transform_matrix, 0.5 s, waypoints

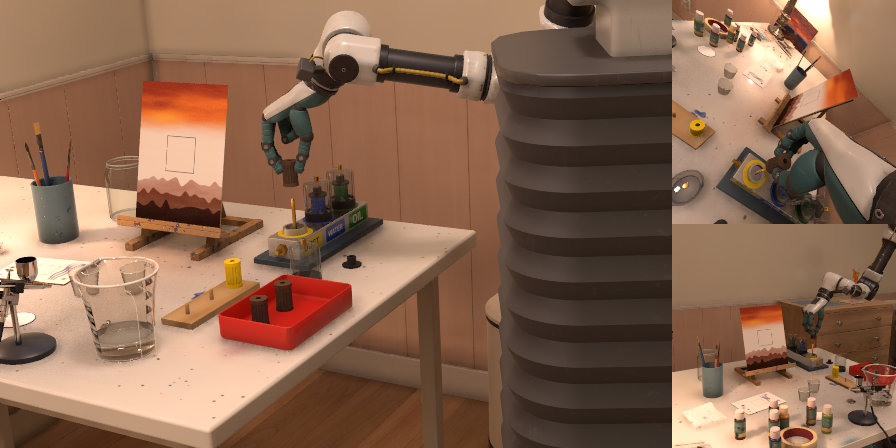R 455 -386 889, 0 0 -100, 93 -36 0, 15, tips 15 32 124, 25 61 125, 6 63 125, -10 42 56, -22 42 51. Base. Camera 205 1306 1338, 10 -95 -31, -99 -9 -6
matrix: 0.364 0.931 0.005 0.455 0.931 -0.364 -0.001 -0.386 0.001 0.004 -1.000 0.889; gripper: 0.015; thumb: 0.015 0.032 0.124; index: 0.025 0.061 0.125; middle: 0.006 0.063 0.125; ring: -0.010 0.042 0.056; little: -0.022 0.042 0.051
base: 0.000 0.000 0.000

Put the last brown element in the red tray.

matrix: 0.008 1.000 0.003 0.442 1.000 -0.008 -0.003 -0.325 -0.003 0.003 -1.000 0.896; gripper: 0.000; thumb: 0.017 0.052 0.117; index: 0.022 0.050 0.121; middle: 0.006 0.053 0.120; ring: -0.010 0.043 0.056; little: -0.021 0.041 0.051
